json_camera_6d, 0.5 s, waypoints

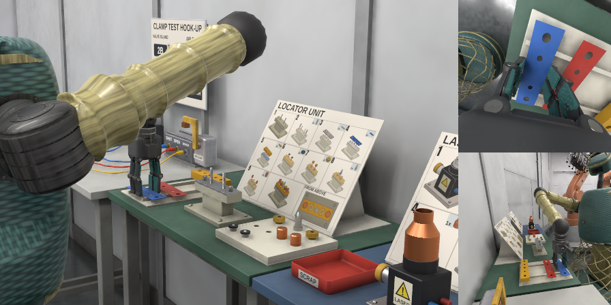R -234 97 1854, -1 98 21, 82 -11 57, 43. Camera 520, 0 -98 -21
{"arm": {"position": [-0.234, 0.097, 1.854], "rotation": [-0.578, -0.173, 0.798, 0.816, -0.114, 0.566], "gripper": 0.043}}

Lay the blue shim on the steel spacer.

{"arm": {"position": [-0.220, 0.043, 1.831], "rotation": [-0.578, -0.173, 0.798, 0.816, -0.114, 0.566], "gripper": 0.034}}
